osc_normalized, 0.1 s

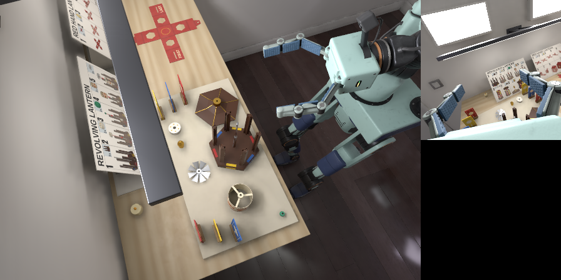R 480 43 478, 94 -26 -22, -26 -96 1, 138. Base. Camera 692 307 893, -12 -40 -91, -94 34 -3

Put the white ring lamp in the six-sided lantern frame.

[0.015, -0.069, -0.052, 0.007, 0.096, 0.060, -1.00, 0.000, 0.000, 0.000]
